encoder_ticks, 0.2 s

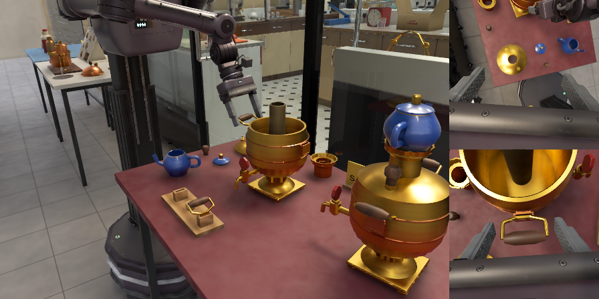R joints 90 1 -106 83 -69 -26 -11, 537 70 194, 48 2 -88, 4 -100 0, 84. L joints 42 113 -2 142 -69 39 -53, 343 262 462, 33 -28 -90, -42 -90 13, 110. Torso joints 754. Base. Camera 1295 -607 540, -73 56 -40, 62 78 -4
3074,2058,842,2989,1265,1753,1919,84,2521,3337,2026,3661,1264,2493,1442,110,754,0,0,2048

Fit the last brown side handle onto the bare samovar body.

3116,2062,854,3035,1222,1778,1978,84,2519,3339,2034,3658,1263,2499,1443,110,751,0,0,2048
